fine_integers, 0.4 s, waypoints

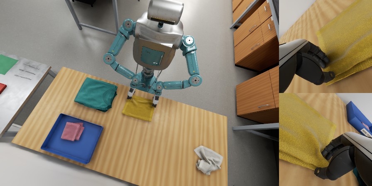R 470 -82 824, -3 1 -100, 97 -25 -4, 34, tips 15 22 124, 21 72 125, 4 72 126. L 470 151 825, -3 -1 -100, -98 -22 3, 24, tips 15 -30 124, 21 -72 125, 4 -66 125. Base. Camera 833 27 1887, -37 -4 -93, -28 96 7
46974,-8238,82426,-24577,-19111,327,3441,1514,2229,12444,2114,7179,12518,392,7161,12556,47034,15104,82500,24302,-19494,-320,2374,1541,-3040,12398,2094,-7203,12481,389,-6625,12455,0,0,0

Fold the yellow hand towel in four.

44292,-9200,82577,-24375,-18959,601,3440,1496,2205,12450,2119,7227,12499,396,7167,12554,44038,15428,82631,24110,-19340,-684,3410,1536,-2210,12410,2094,-7129,12499,389,-7121,12504,3,16,0
